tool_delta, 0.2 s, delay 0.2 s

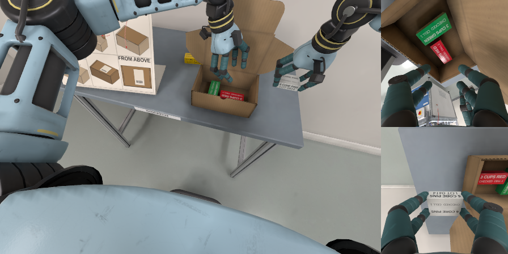R 312 322 353, 6 98 20, -96 0 27, 57, tips 19 -35 131, 19 38 131, -19 37 131, -19 -36 131. L 133 312 390, 39 92 -8, 69 -23 69, 49, tips 19 33 131, 19 -33 131, -19 -32 131, -19 33 131. Base. Head 14 60. Camera 1284, 0 87 50, 100 0 0

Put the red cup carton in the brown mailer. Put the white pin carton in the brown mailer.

R483610509499499500485t500509499i500485498m500484498r500516498 L528468454495500603501t500500500i500500501m500500500r500500500 B500500500
